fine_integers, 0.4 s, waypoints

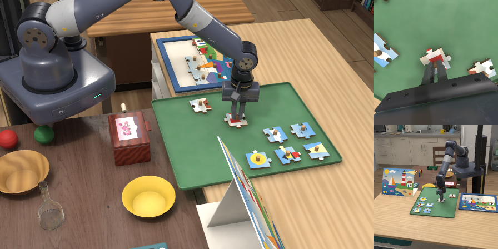R 447 428 27, 0 0 -100, -67 -74 0, 11. Base. Camera 1191 -486 1011, -55 51 -66, 66 75 3
44692,42811,2701,-29316,11283,60,1079,0,0,0

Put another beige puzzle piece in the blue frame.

44634,42815,4253,-29303,11280,55,0,-1,-2,1
